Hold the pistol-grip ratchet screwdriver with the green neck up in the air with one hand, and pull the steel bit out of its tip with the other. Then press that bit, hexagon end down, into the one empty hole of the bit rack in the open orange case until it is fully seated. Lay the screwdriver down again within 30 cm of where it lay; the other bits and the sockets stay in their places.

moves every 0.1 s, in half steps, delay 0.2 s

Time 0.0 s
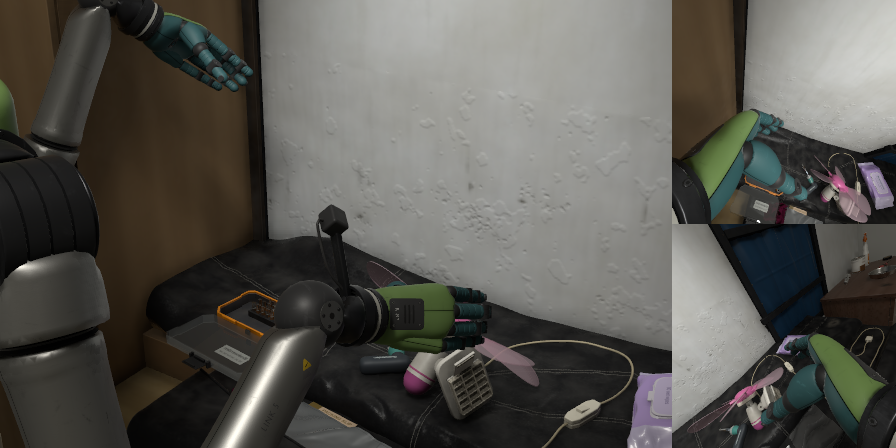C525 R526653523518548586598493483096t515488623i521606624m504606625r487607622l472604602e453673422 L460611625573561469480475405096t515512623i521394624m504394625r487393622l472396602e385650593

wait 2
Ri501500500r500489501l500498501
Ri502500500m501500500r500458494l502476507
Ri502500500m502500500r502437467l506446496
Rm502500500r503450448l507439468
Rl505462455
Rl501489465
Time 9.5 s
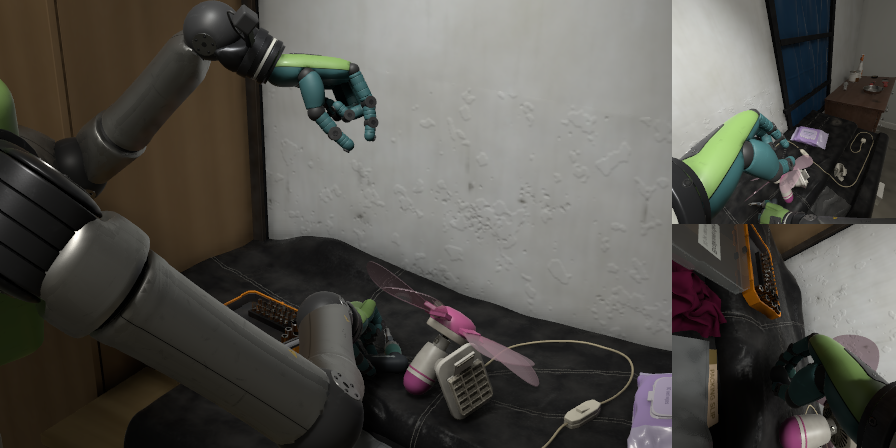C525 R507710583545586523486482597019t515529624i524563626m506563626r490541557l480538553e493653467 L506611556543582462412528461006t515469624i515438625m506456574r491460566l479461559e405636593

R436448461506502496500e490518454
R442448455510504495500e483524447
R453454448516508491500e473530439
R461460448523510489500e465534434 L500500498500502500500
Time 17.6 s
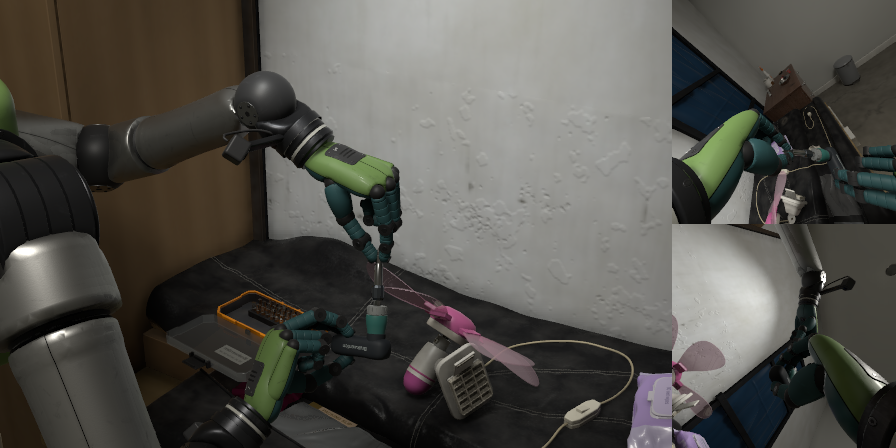C525 R499663517590504543487408536019t517529624i523563626m506562625r490541557l480538553e467660405 L511635523527596489417529548000t515462624i516445625m506455563r490457556l478458551e416629588

Lt500502500i500498500
Lt500502500
Lt500503500i500497500
Lt500504500i499495500m500501504r500502504l500500502
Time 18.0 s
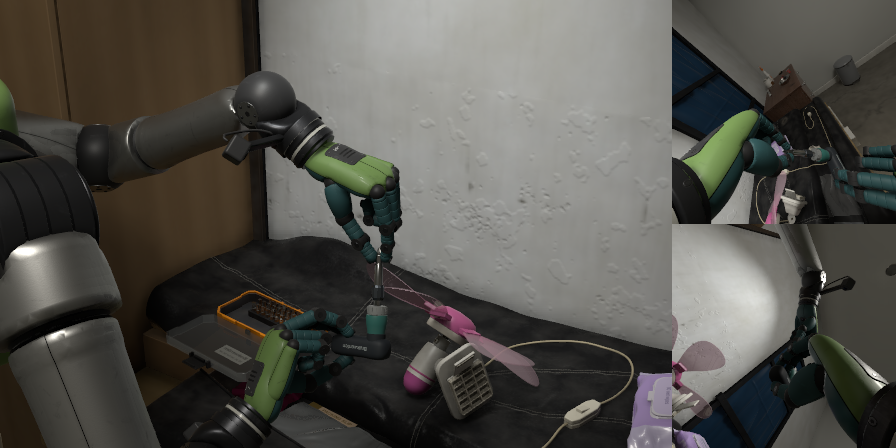C525 R499663517590504543487408536019t517529624i523563626m506562625r490541557l480538553e467660405 L511635523527596489417529548000t515464624i516443626m506455562r490457556l478458551e416629588

Lt500504500r500501503l500501503
Lm500501508r500502507l501502506
Lm500500505r500500504
Lm500499504r500500504l500500503
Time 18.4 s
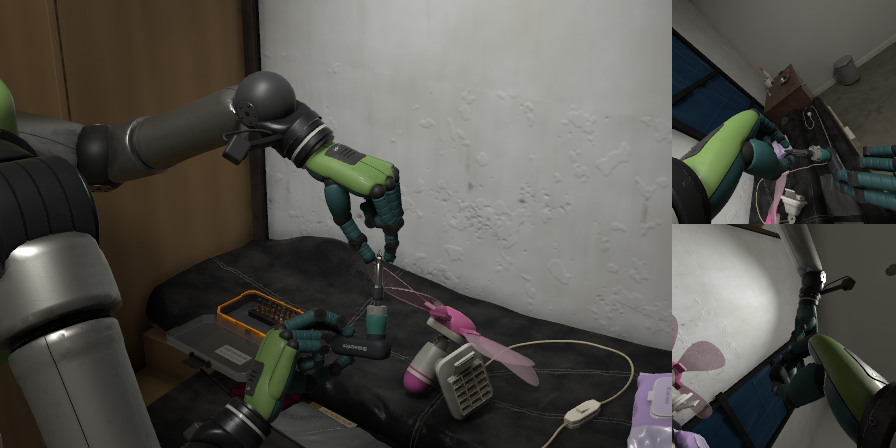C525 R499663517590504543487408536019t517529624i523563626m506562625r490541557l480538553e467660405 L511635523527596489417529548006t515468624i516439626m506456566r490458559l478459553e416629588

Lm500500502r500500502l500500502
Lm500500502r500500502l500500502
Lm500500502
R500498498500498502500 L500498502r500501501
R500496494500492504500 Lm500500502r500501501
R497496490498484508500 L500498502l500501501
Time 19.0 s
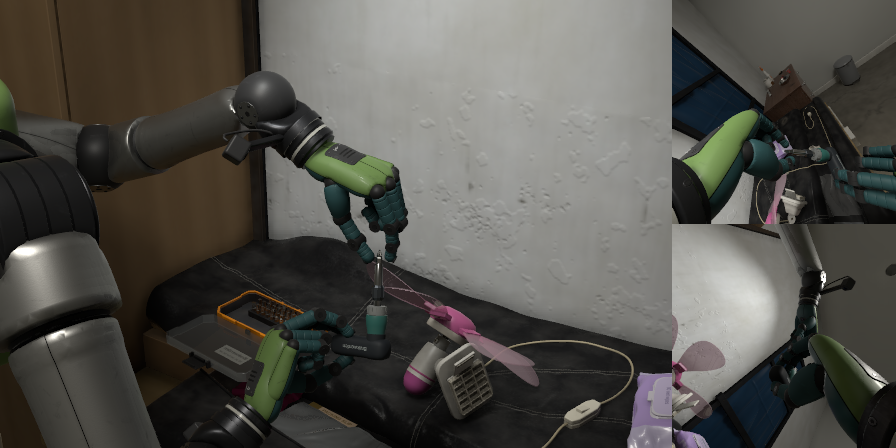C525 R499663517590504543487408536019t517529624i523563626m506562625r490541557l480538553e467660405 L511635523527596489417529548007t515469624i516438626m507456572r490459565l479460559e416629588

R497494488499476512500 Lm500501501
R497492488501474512500
R497494490502480508500
R498496494500488504500
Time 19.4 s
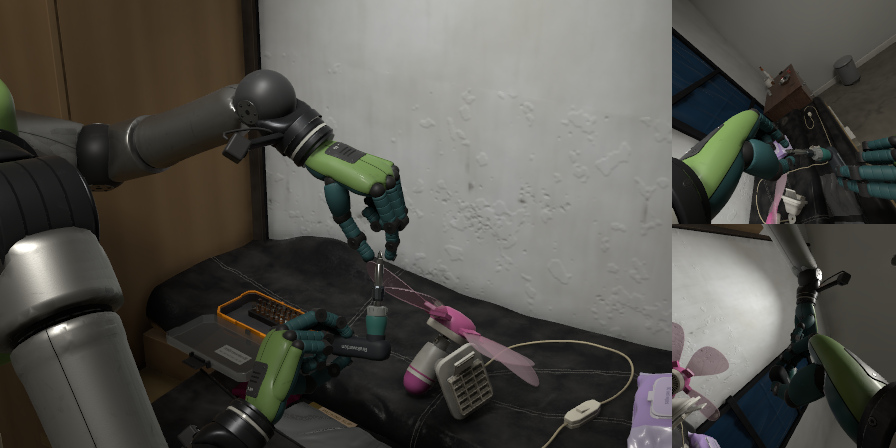C525 R499663516585510552489407536019t517529624i523563626m506562625r490541557l480538553e471655400 L511635524527596489417529548007t515469624i515438626m507456574r490460566l478461560e416629588

R500496496500494502500
hold
hold
hold
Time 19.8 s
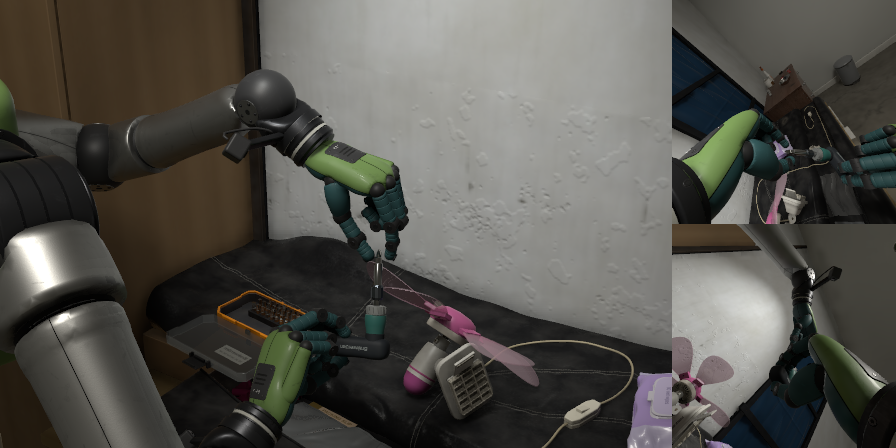C525 R498662515578514561490407534019t517529624i523563626m506562625r490541557l480538553e475649397 L511635524527596489417529548006t515469624i515438626m507457574r490460566l478461560e416629588

hold
L500498498
L500496496
hold
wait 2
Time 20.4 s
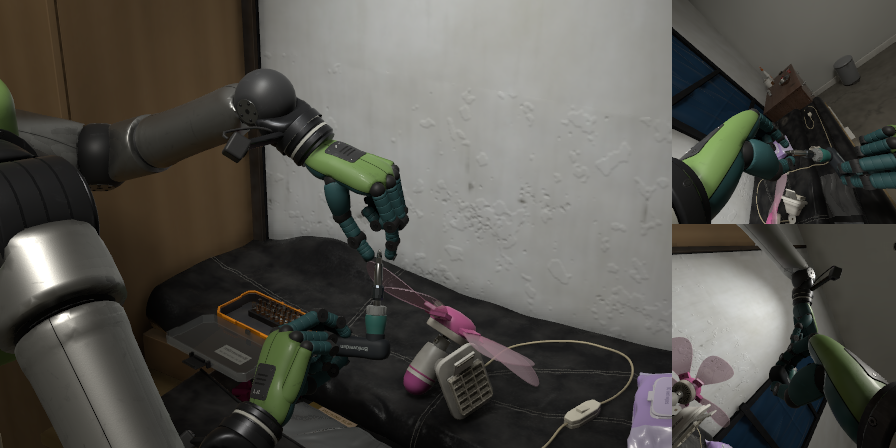C525 R498662515578514561490406534019t517529624i523563626m506562625r490541557l480538553e475649397 L511635523527596489417529548006t515469624i515438626m507457574r490460566l478461560e416629588

R500500500
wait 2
L500498500t500497500i500504500
Li500503499
Lt501493498i501507498m500500498r500500499l501499498
Lt500496500i500502500m499500500r500500501l501500500
Lt500497499i500503499r499500500l501500500
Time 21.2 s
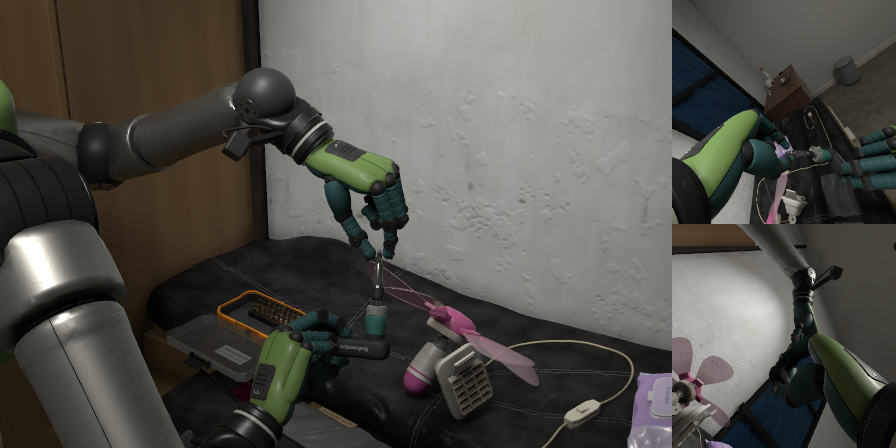C525 R498662515578514561490406534019t517529624i523563626m506562625r490541557l480538553e475649397 L511634523527596489417529548002t515466624i516441625m507457574r490460566l478461560e416629588

Lt500495498i501506498m500500497r500500498l500500498
Lt500501500i500499500m500500501r500500501l500499500
Lt500498500i500501500m501500500r501500500
Lt500496499i500503499m500500497r500499498l500499498
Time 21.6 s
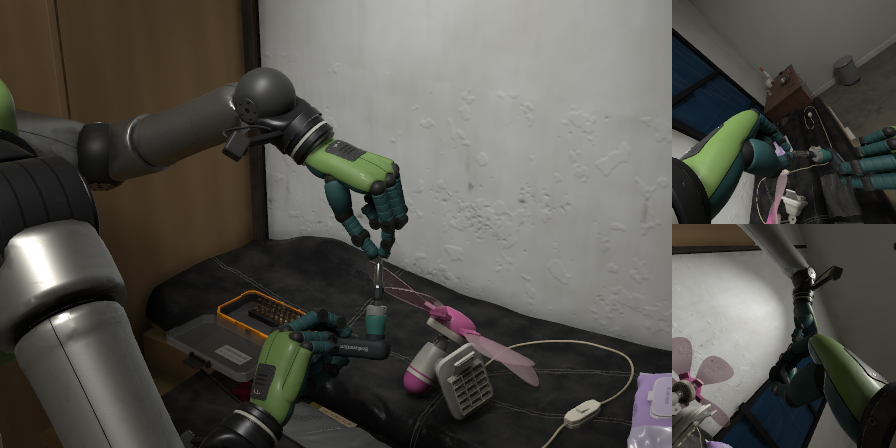C525 R498662515578513561490406534019t517529624i523563626m506562625r490541557l480538553e475649397 L511634523527596489417529548000t515461623i517446624m506457572r490460564l479461558e416629588

Lt500496499i500503499m500500497r500500497
Lt500499500i500501500m500500497r500500497
Lm500500497r500500498l501501500
Ll501501499
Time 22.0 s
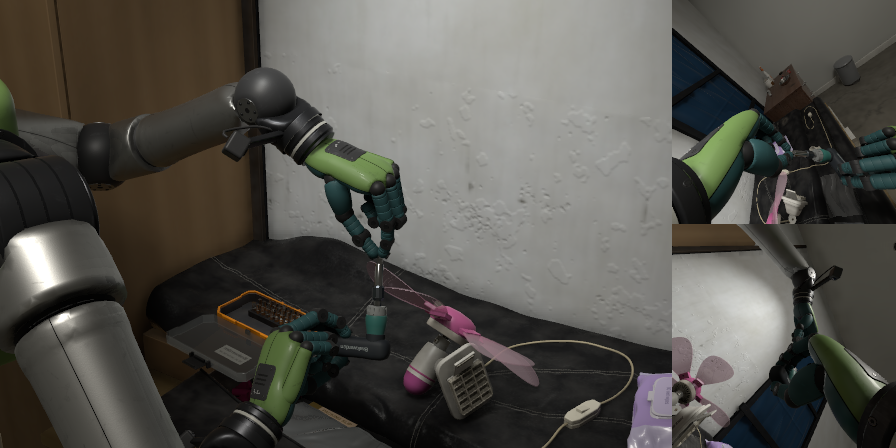C525 R498662515578514561490406534019t517529624i523563626m506562625r490541557l480538553e475649397 L511634523527596489417529548000t515461623i517446624m506457571r490459563l478460557e416629588

Lt500498499
Ll501501499
hold
Ll501501499
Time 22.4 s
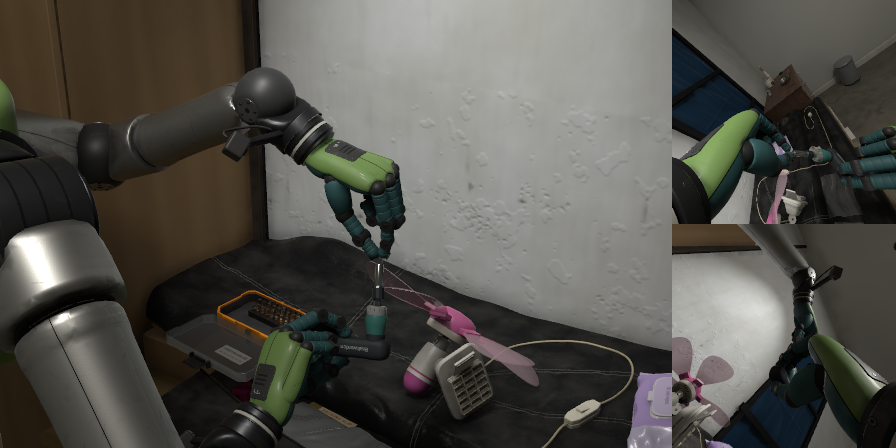C525 R498662515578514561490406534019t517529624i523563626m506562625r490541557l480538553e475649397 L511634523527596489417529548000t515461623i516446624m506456568r490459561l479461556e416629588

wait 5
L500498502
L500494504
L500492504
L500490504
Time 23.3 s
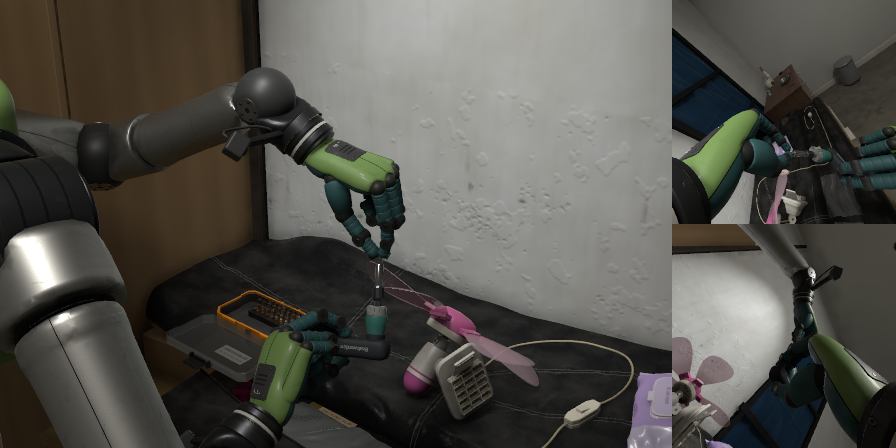C525 R498662515578514561490406534019t517529624i523563626m506562625r490541557l480538553e475649397 L511634523527596489417529548000t515461623i516446624m506456568r490459561l480462555e416629588

L500486506l500500499
L502482508
L503482510
L500484508
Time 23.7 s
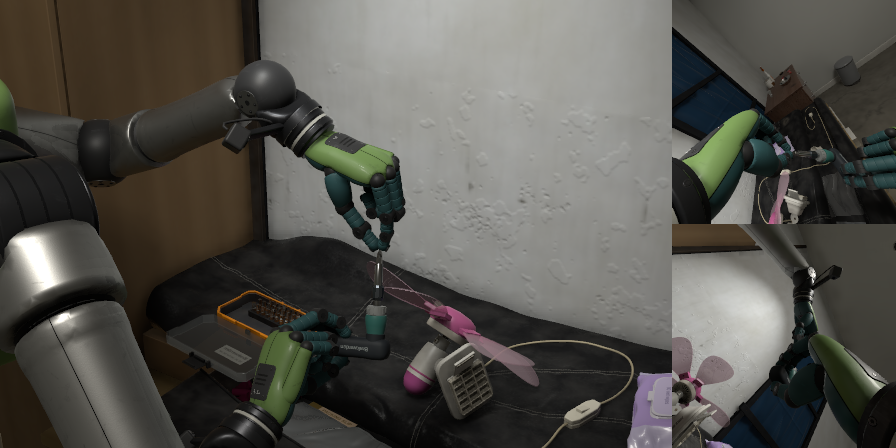C525 R498662515578514561490406534019t517529624i523563626m506562625r490541557l480538553e475649397 L511632524527596489417529548000t515460623i517447624m506456568r490459561l480462555e416627589

L500488506
L500494502
hold
hold
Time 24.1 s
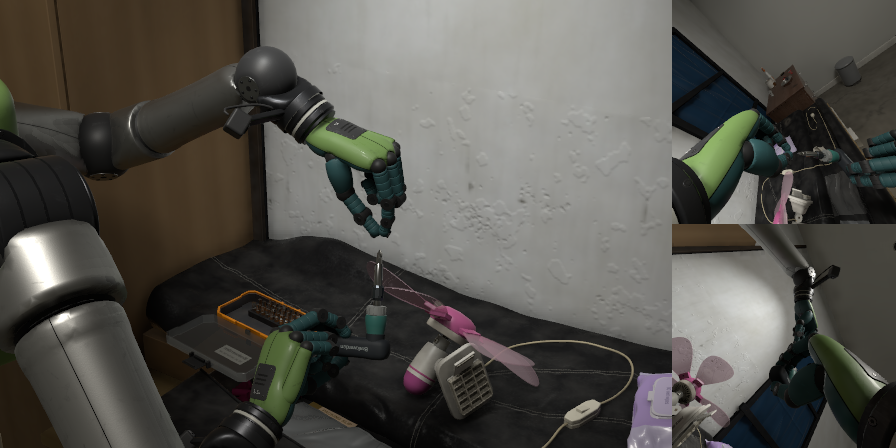C525 R498662515578513561490406534019t517529624i523563626m506562625r490541557l480538553e475649397 L511628526527596489417529548000t515460623i517446624m506456568r490459561l479462554e417625590

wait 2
Lt500509502i499491501m500500505r500500505l500500503
hold
Lm500500505l500500503
hold
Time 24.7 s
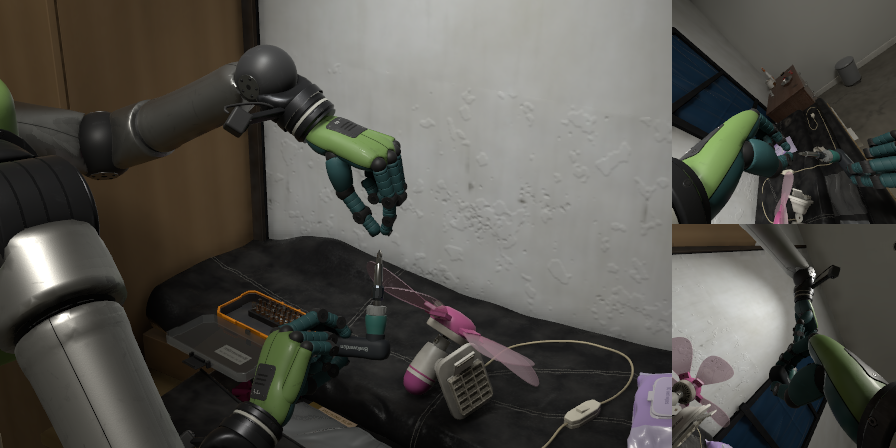C525 R498662515578514561490406534019t517529624i523563626m506562625r490541557l480538553e475649397 L511628526527596489417529548000t515464624i516442625m506457571r490460564l479462556e417625590

L500502500l500500501
L500504498l500499501
L500510496
L498514494l500499501
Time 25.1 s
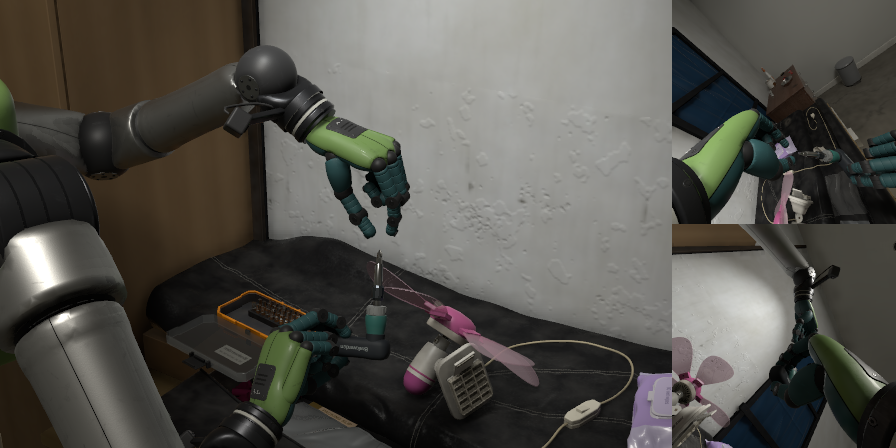C525 R498662515578514561490406534019t517529624i523563626m506562625r490541557l480538553e475649397 L511628526527596489417529548006t515469625i516438625m506457574r490459566l479462558e417625589

L498516492l500500501
L500518492
L500518492
L500516492
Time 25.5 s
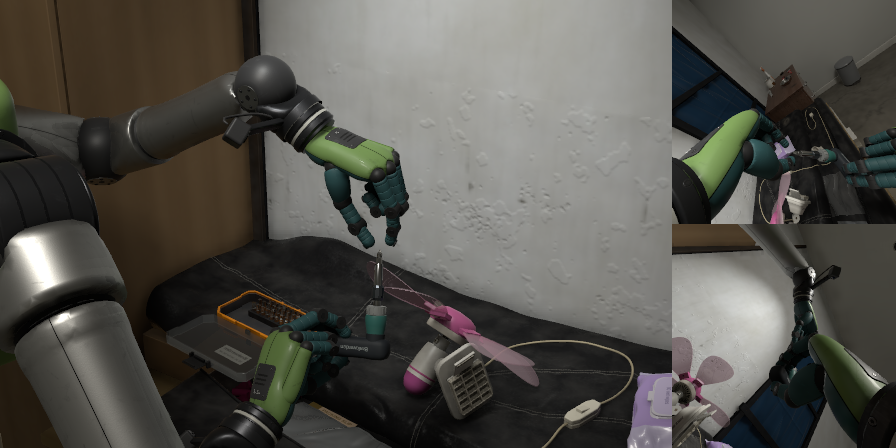C525 R498662515578514561490406534019t517529624i523563626m506562625r490541557l480538553e475649397 L511631524527596489417529548007t515469625i516438625m506457574r490459566l479461559e417627589

L500510494
L500506496
L500504498
hold
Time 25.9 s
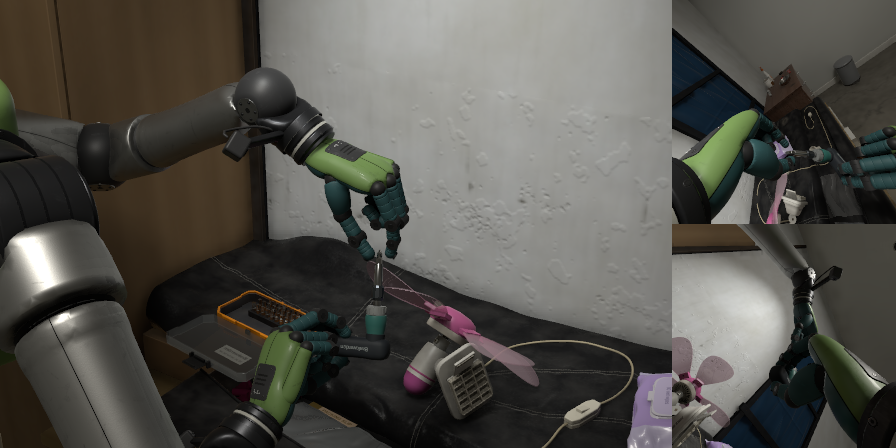C525 R498662515578514561490406534019t517529624i523563626m506562625r490541557l480538553e475649397 L511634523527596489417529548007t515469625i516438625m506457574r490459566l479461559e416629588

hold
hold
hold
hold
L500500502
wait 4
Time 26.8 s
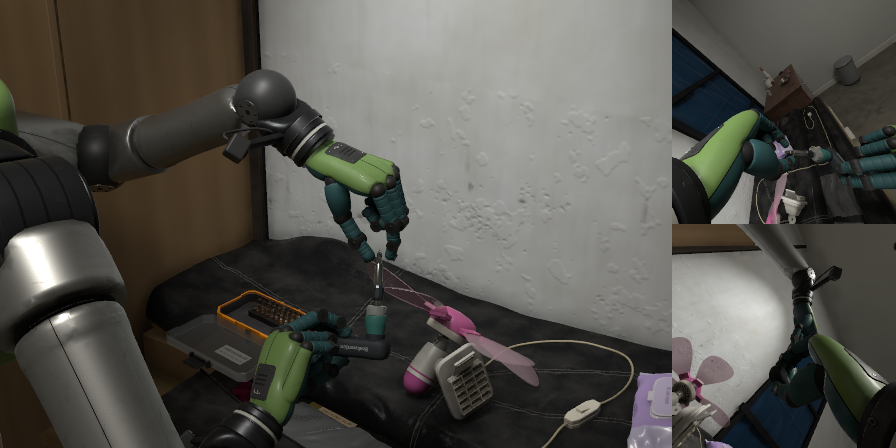C525 R498662515578514561490406534019t517529624i523563626m506562625r490541557l480538553e475649397 L511635523527596489417529548007t515469625i516438625m506457574r490459566l479461559e416629588

Lt500495500i500504500
hold
Li500504500
Lt500496499i500503499
Lt500492498i501507498m500500497r500500497l500499498
Lt500499500i500501500m499500500r500501500l501500500
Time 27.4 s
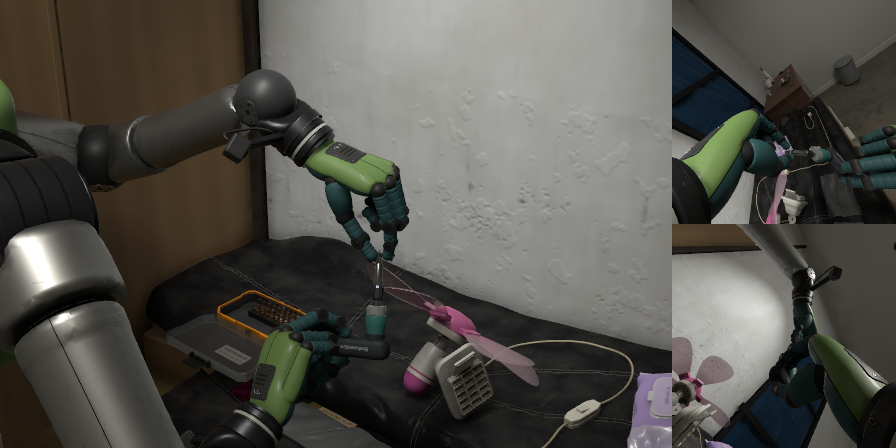C525 R498662515578514561490406534019t517529624i523563626m506562625r490541557l480538553e475649397 L511635523527596489417529548000t515464625i516442625m506457574r490459566l479461559e416629588

Lt500496499i500503499m500500499r500500499l501500500
Lt501494498i501506498m500500497r500500497l500500498
Lt501494498i501505498l500500497
Lm500500497
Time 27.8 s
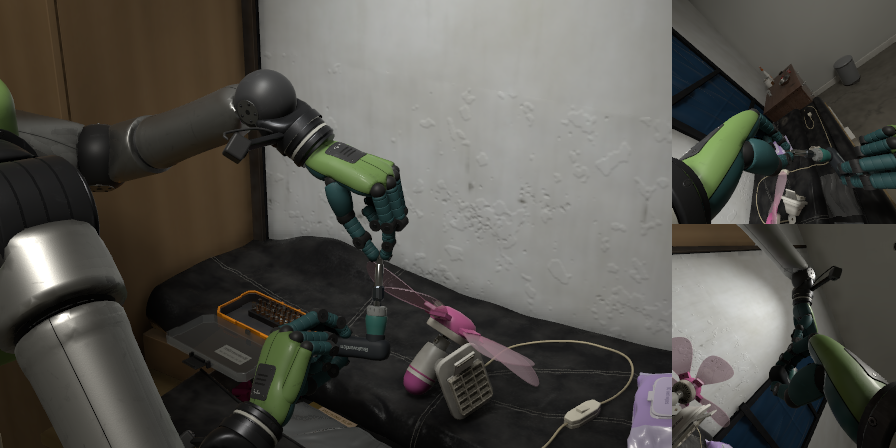C525 R498662515578514561490406534019t517529624i523563626m506562625r490541557l480538553e475649397 L511635523527596489417529548000t515461624i516445625m506457573r490460565l479461559e416629588

Lm500500497r500500497l501499498
Ll501501499
hold
Lt500496499l501501499
hold
Li500504499
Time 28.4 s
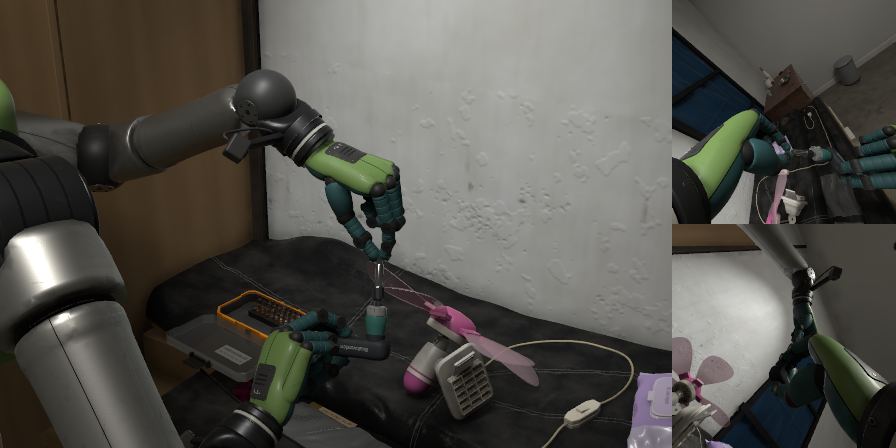C525 R498662515578514561490406534019t517529624i523563626m506562625r490541557l480538553e475649397 L511635523527596489417529548000t515460624i517445624m506456568r491460560l479462555e416629588

hold
hold
hold
hold
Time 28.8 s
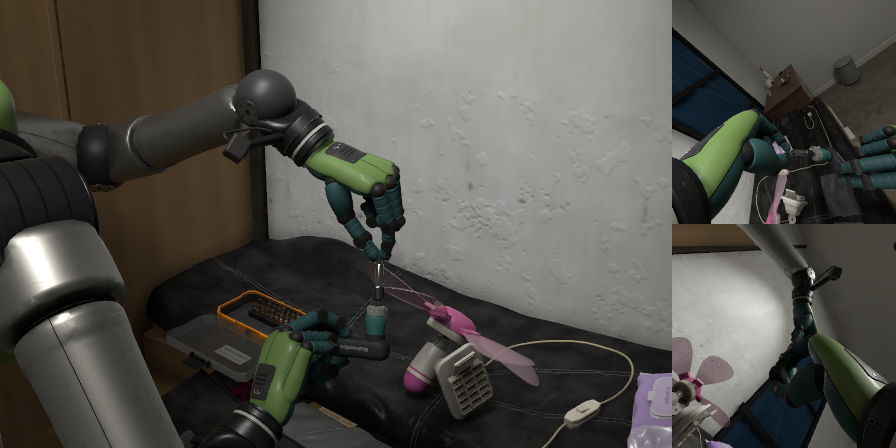C525 R498662515578514561490406534019t517529624i523563626m506562625r490541557l480538553e475649397 L511635523527596489417529548000t515460624i516445624m506456567r491460560l480462554e416629588

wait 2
L498500502
hold
L498498504
L500494504
L500492504
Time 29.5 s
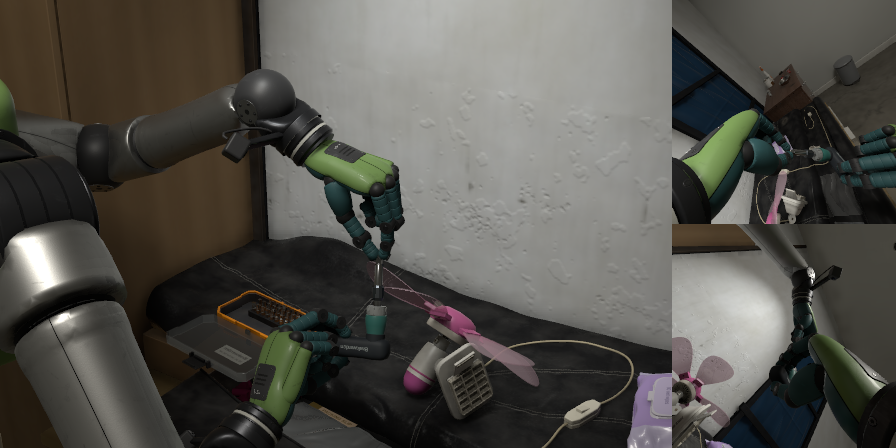C525 R498662515578514561490406534019t517529624i523563626m506562625r490541557l480538553e475649397 L511635523527596489417529548000t515460624i516445625m506456567r491460560l480462554e416629588

L500490504
L500488506
L500484508
L500482508
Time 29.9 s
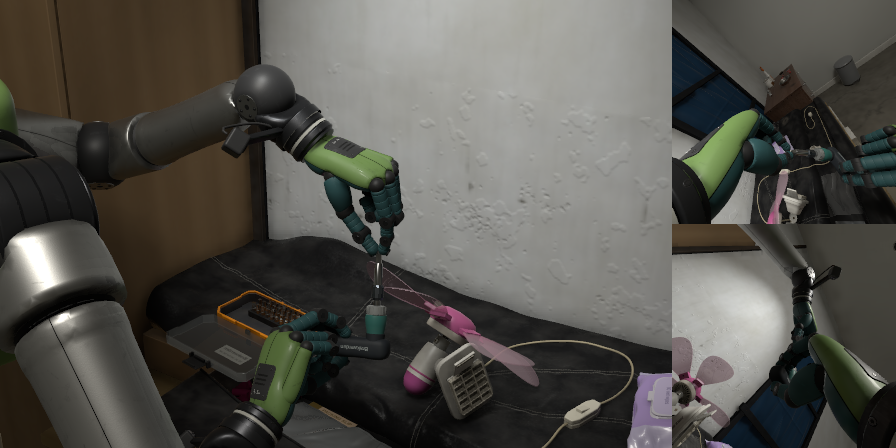C525 R498662515578513561490406534019t517529624i523563626m506562625r490541557l480538553e475649397 L511633524527596489417529548000t515460624i516445625m506456567r491460560l480462554e416628589

L500484506
L502488506
hold
hold
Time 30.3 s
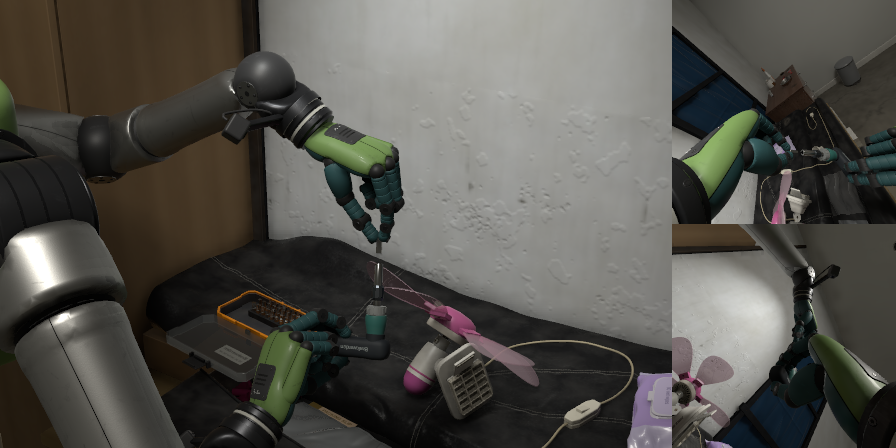C525 R498662515578513561490406534019t517529624i523563626m506562625r490541557l480538553e475649397 L511630526527596489417529548000t515460624i516445625m506456567r491460560l480462554e416626589

hold
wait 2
L500498502
L505496510502498500500
L511494525502496498500e500506496
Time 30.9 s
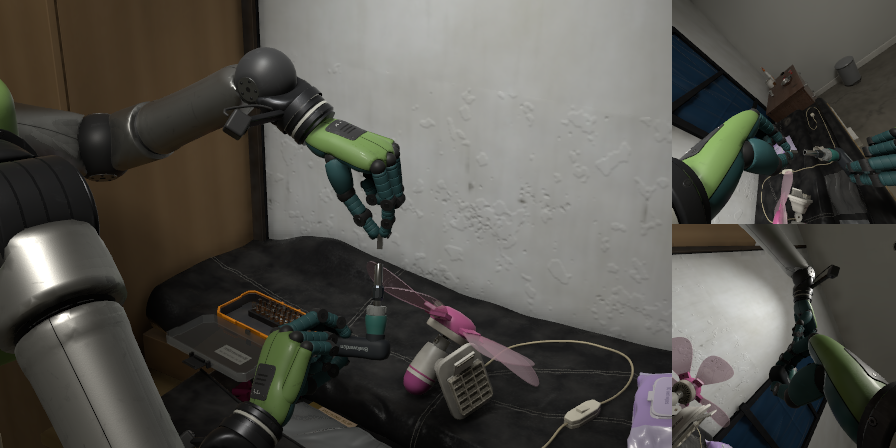C525 R498662515578513561490406534019t517529624i523563626m506562625r490541557l480538553e475649397 L511629526527596489417529548000t515460624i516445625m506456567r491460560l480462554e417626590

L518494545504494498500e497520490
L522498569506492498500e495528486
L523506595508486498500e489536485
L518522625510480495500e479550483
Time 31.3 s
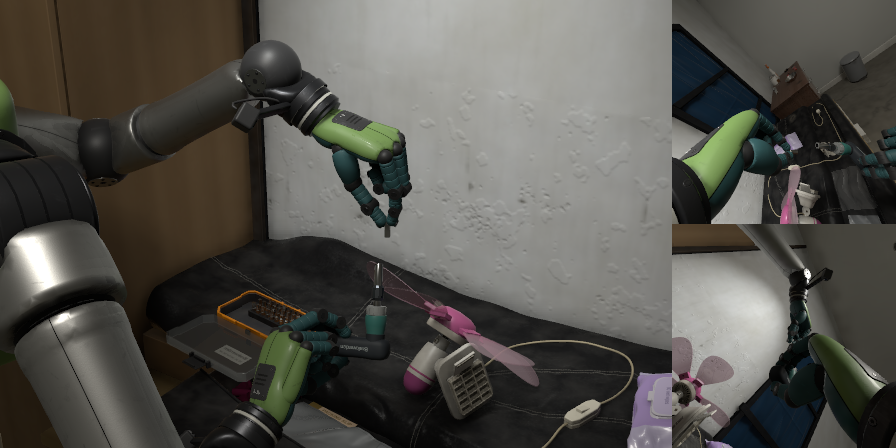C525 R498662515578513561490406534019t517529624i523563626m506562625r490541557l480538553e475649397 L514628534528596492416529546000t515460624i516445625m506456567r491460560l480462554e416627589

L508542652512476495500e467564482
L489566667512472497500e453574478
L469590676512468497500e441582473
L451604669512468497500e432582469
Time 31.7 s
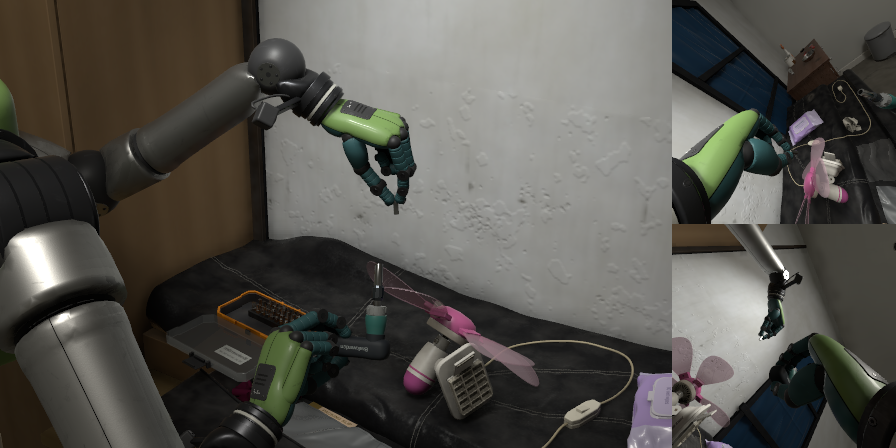C525 R498662515578514561490406534019t517529624i523563626m506562625r490541557l480538553e475649397 L517634563531595503410528534000t515460624i516445625m506456567r491460560l480462554e412638585

L432616662512468499500e426580462
L417622644512470499500e426574456
L408620625512474501500e426566454
L400616611510476501500e427558452
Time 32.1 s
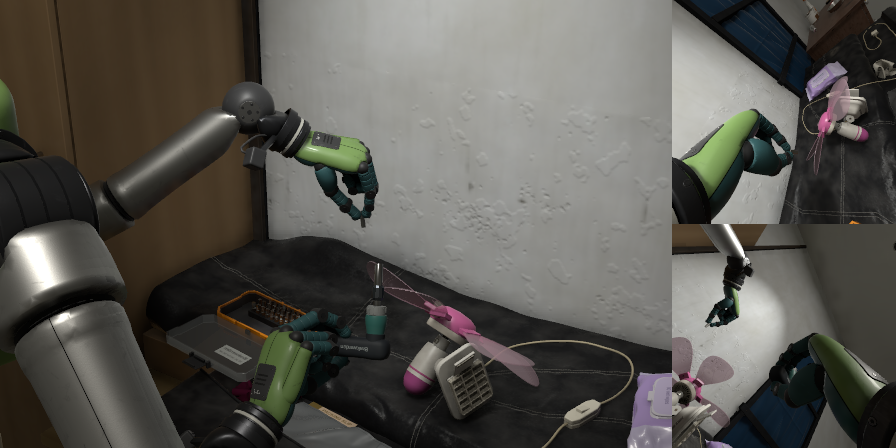C525 R498662515578514561490406534019t517529624i523563626m506562625r490541557l480538553e475649397 L505657599530594517405527515000t515460624i516445625m506456567r491460560l480462554e398655579

L397608593510478501500e434548453
L400598577508480502500e440540455
L407584563508484502500e446530461
L422566546506488502500e456522468
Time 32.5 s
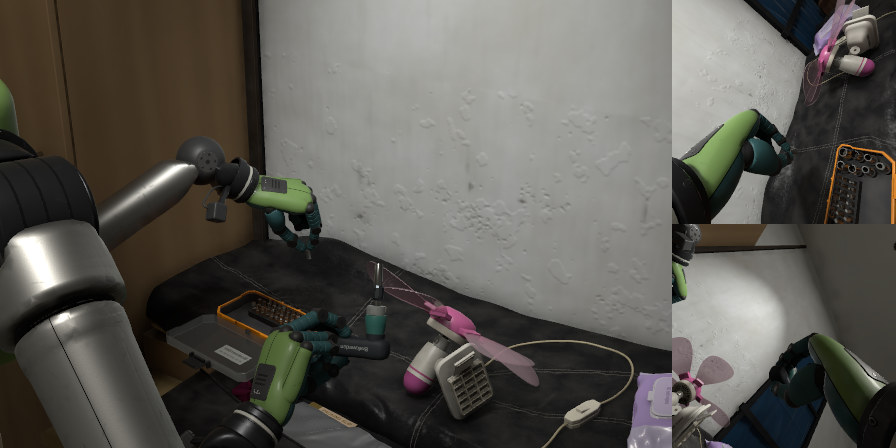C525 R498662515578513561490406534019t517529624i523563626m506562625r490541557l480538553e475649397 L483682622525593528403526500000t515460624i516445625m506456567r491460560l480462554e383668569

L442548531504490500500e469514478
L465530518502494500500e481508485
L484512507
hold
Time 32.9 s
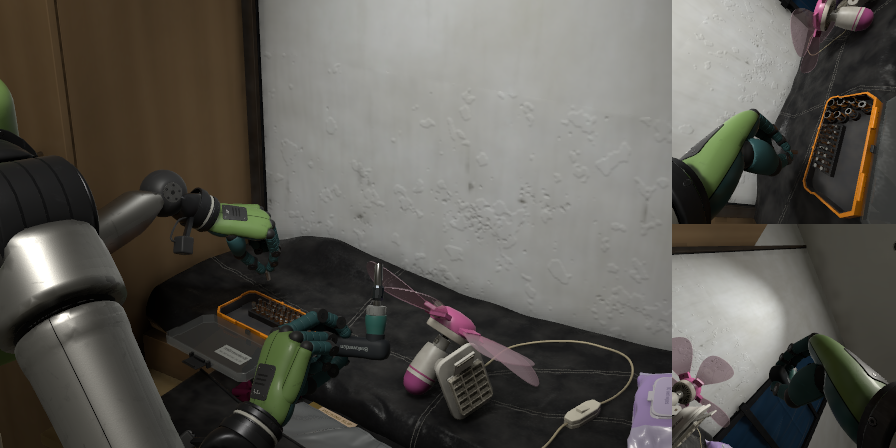C525 R498662515578513561490406534019t517529624i523563626m506562625r490541557l480538553e475649397 L467695632522592533404526493000t515460624i516445625m506456567r491460560l480462554e373673562

hold
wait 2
L502504500
L502512502e491498510
L502520502e485496515
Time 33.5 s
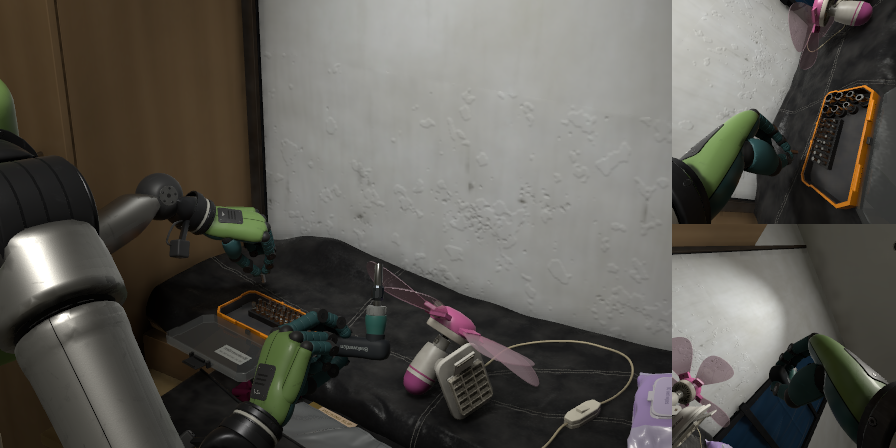C525 R498662515578513561490406534019t517529624i523563626m506562625r490541557l480538553e475649397 L466696632522592533404526492000t515460624i516445625m506456567r491460560l480462554e372673561

L502524502e485498513
L502524500e487498511
L502522500e489498511
L500518502e489496511
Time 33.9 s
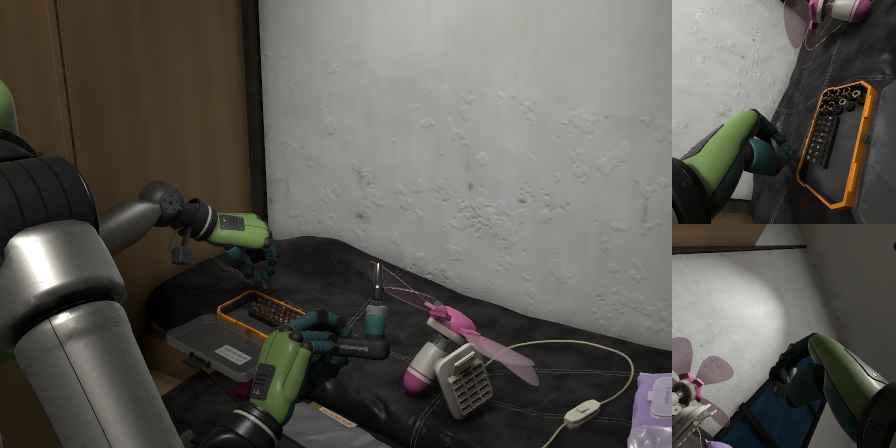C525 R498662515578513561490406534019t517529624i523563626m506562625r490541557l480538553e475649397 L467700633522592533404526492000t515460624i516445625m506456567r491460560l480462554e370673563

L500512502e489496511
L500510500e492498506
L500506500
hold
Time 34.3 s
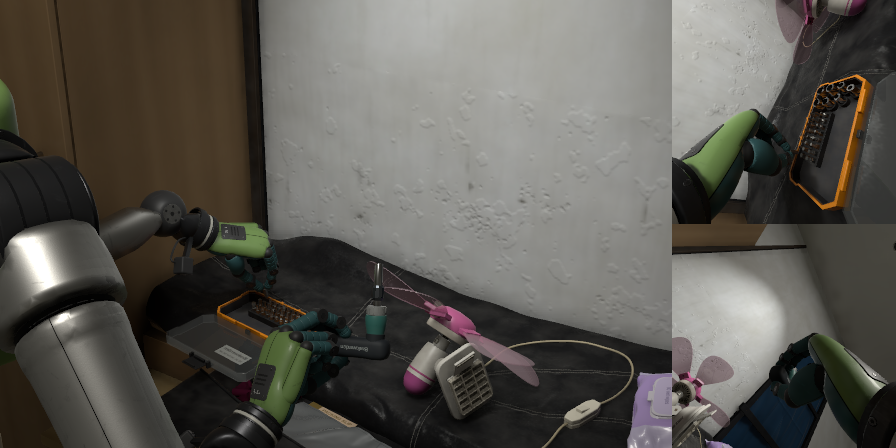C525 R498662515578513561490406534019t517529624i523563626m506562625r490541557l480538553e475649397 L467704633522592533404526492000t515460624i516445625m506456567r491460560l480462554e367672566

hold
L500500500
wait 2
L500502498
L500504498
L500506498
L498508500
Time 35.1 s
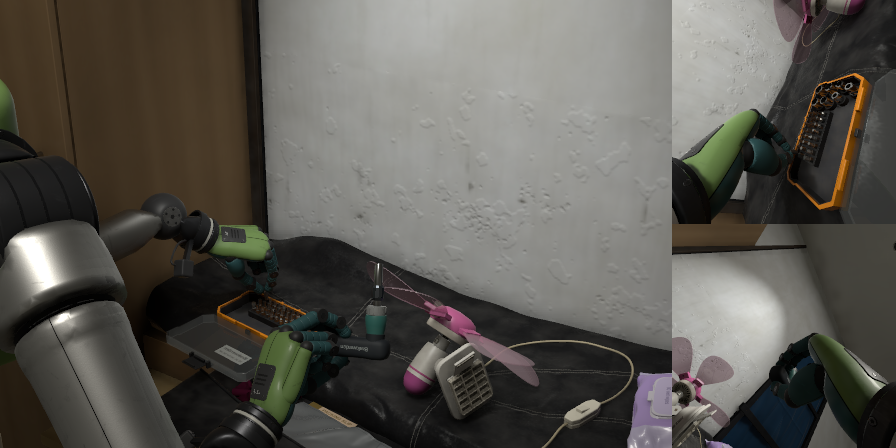C525 R498662515578513561490406534019t517529624i523563626m506562625r490541557l480538553e475649397 L467705633522592533404526492000t515460624i516445625m506456567r491460560l480462554e367672566

L498508500
L498506500
L500504500
hold
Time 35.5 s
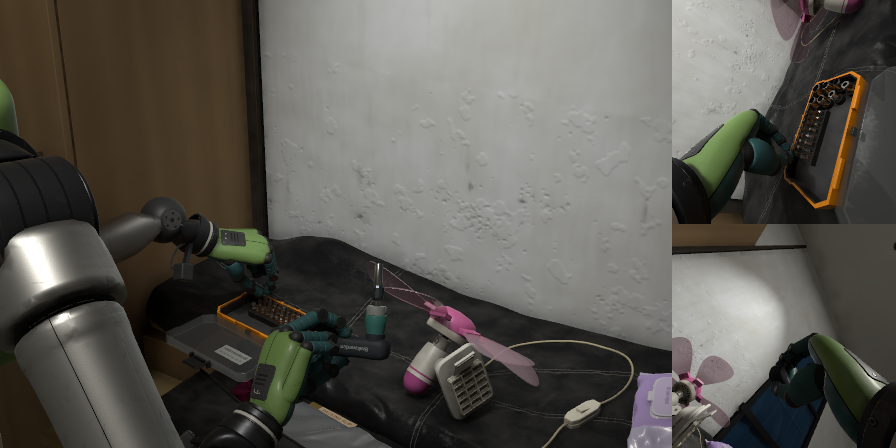C525 R498662515578513561490406534019t517529624i523563626m506562625r490541557l480538553e475649397 L467706632522592533404526492000t515460624i516445625m506456567r491460560l480462554e367672566

L500502502
hold
L500502500502500502500
L500502498502500504500
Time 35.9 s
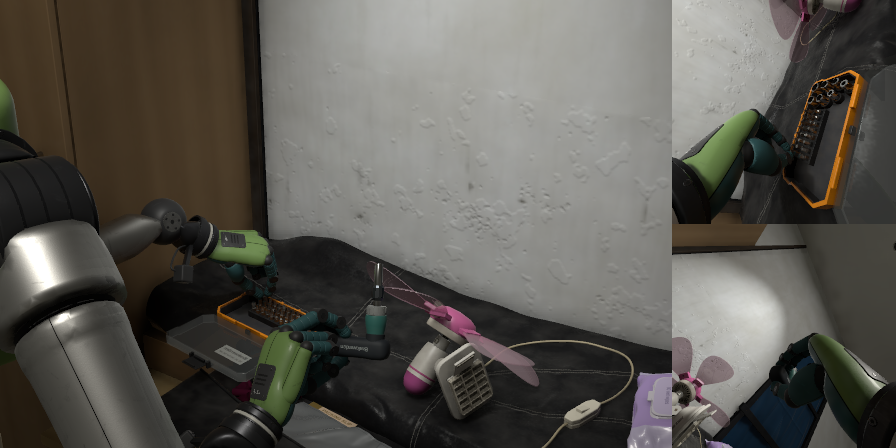C525 R498662515578513561490406534019t517529624i523563626m506562625r490541557l480538553e475649397 L467707633522592533404526492000t515460624i516445625m506456567r491460560l480462554e367672566

L500502498502500504500
L502500500502500504500
hold
L500500500
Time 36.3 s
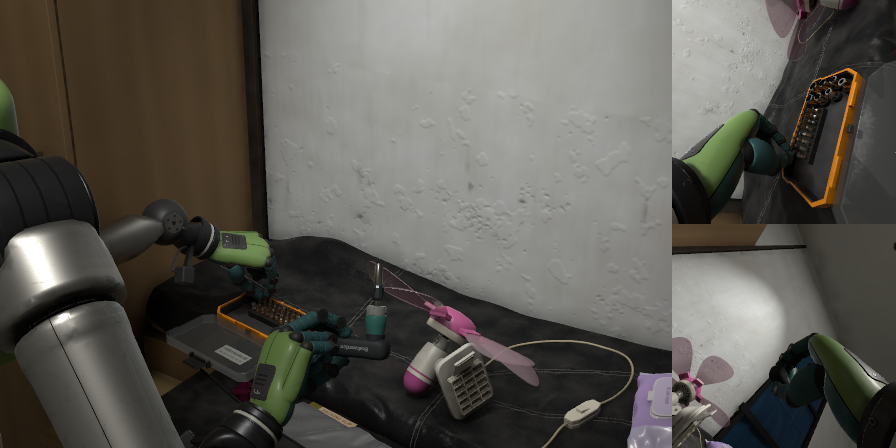C525 R498662515578513561490406534019t517529624i523563626m506562625r490541557l480538553e475649397 L467707632520592534403524493000t515460624i516445625m506456567r491460560l480462554e367672565

hold
hold
hold
Lt500498499i500502499
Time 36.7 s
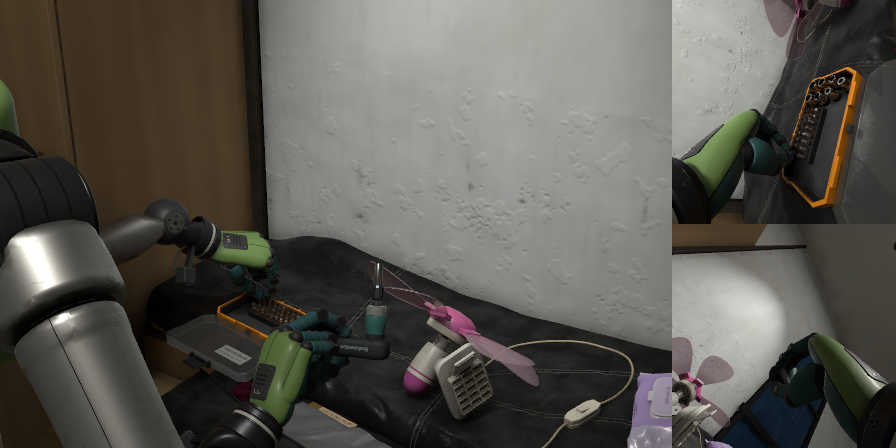C525 R498662515578513561490406534019t517529624i523563626m506562625r490541557l480538553e475649397 L467707633519592535403523493000t515460624i516445625m506456567r491460560l480462554e367672566

Lt500499500i500501500
Lt500501500i500499500
Lt500502500i500498500
Lt500502500i500497500
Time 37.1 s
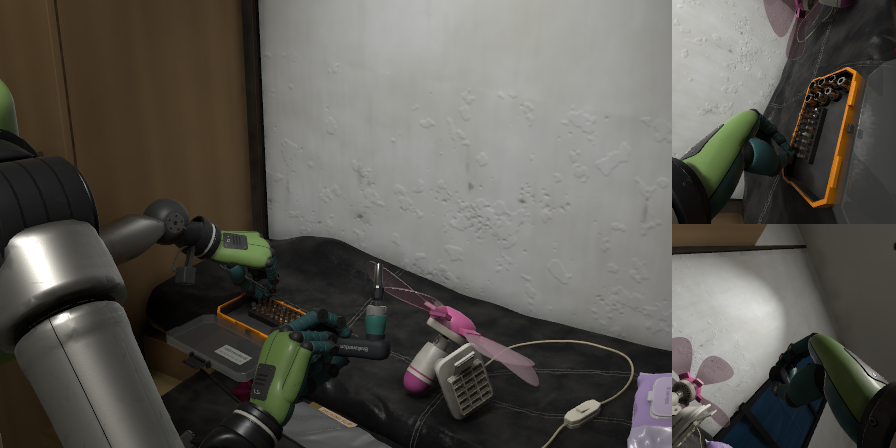C525 R498662515578513561490406534019t517529624i523563626m506562625r490541557l480538553e475649397 L467707633519592535403523493000t515461624i516445625m506456567r491460560l480462554e367672566

Lt500502500
Lt500504500m500500502r500500502l500500501
Li499498500m500501503r499499503l500501502
Lt500503500m500501504r499500504l499499504
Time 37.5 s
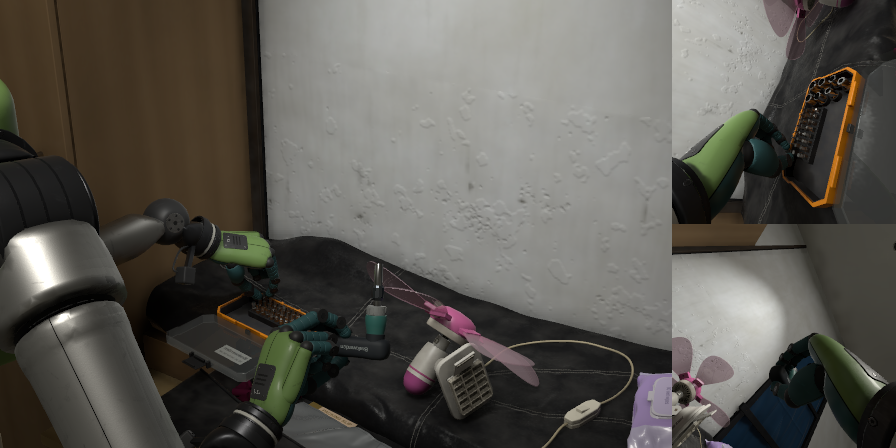C525 R498662515578513561490406534019t517529624i523563626m506562625r490541557l480538553e475649397 L467707633519592535403523493000t515463624i516442625m506456567r491460560l480462554e367672566

Li499498500m500501503r500500504l500499503
L500496500i500499501m500500502r500500502l500499503
L500490500m500500502r500500502
L500480500m500499502
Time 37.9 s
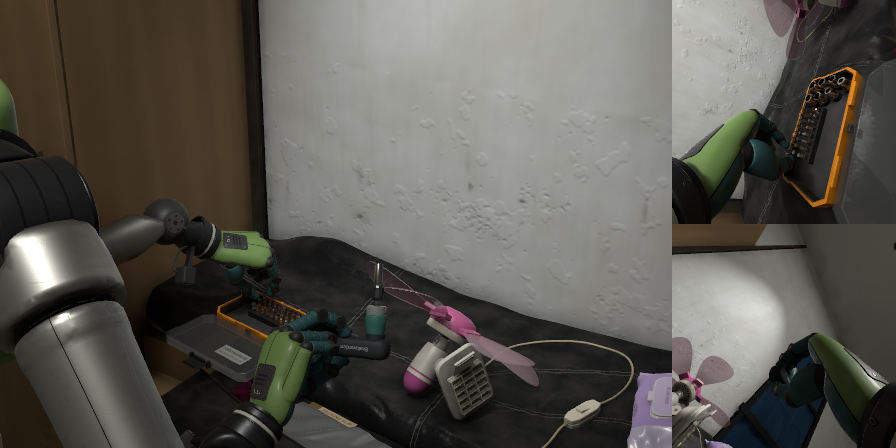C525 R498662515578513561490406534019t517529624i523563626m506562625r490541557l480538553e475649397 L467707633519592535403523493003t515467624i516440625m506458572r490460564l479461558e367672566

L500472500
L500470500
L500476500
L500484500
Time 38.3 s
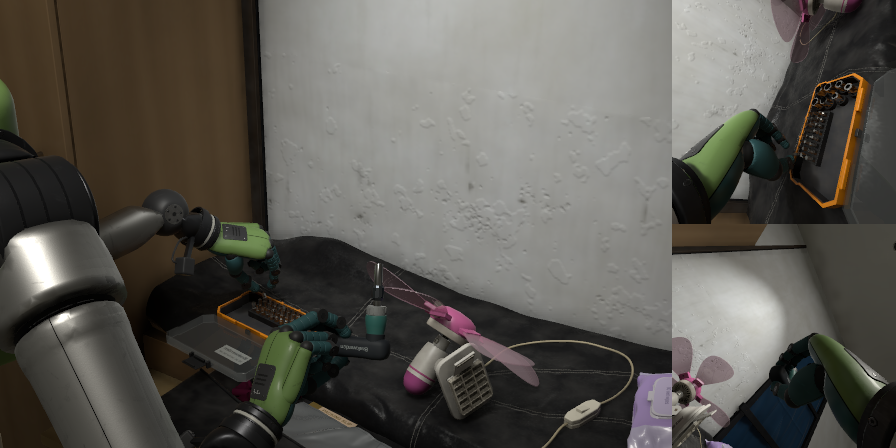C525 R498662515578513561490406534019t517529624i523563626m506562625r490541557l480538553e475649397 L467703632519592535403523493004t515467624i516440626m507457574r490460566l479461559e367672566

hold
hold
hold
hold
